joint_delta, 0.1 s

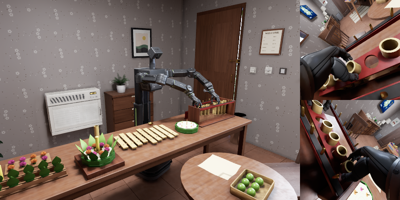R joints 96 13 -116 84 60 -48 75, 600 21 940, 0 1 -100, 97 25 0, 44, tips 12 11 105, 20 67 105, 6 68 105, -9 34 52, -18 33 47. L joints 97 41 -121 72 81 -32 37, 674 279 940, 2 -1 -100, -100 9 -2, 43, tips 12 -11 105, 19 -67 106, 5 -67 105, -9 -34 52, -18 -34 46. Torso joints 750. Base. Camera 1428 -1624 1488, -63 73 -25, 76 65 -1

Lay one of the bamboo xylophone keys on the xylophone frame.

R520507509511522488486501t500499500i500500500m500500500r500500502l501500502 L521509507516510478490501t500501500i500500500m500500500r500500502l501500503 B500500500
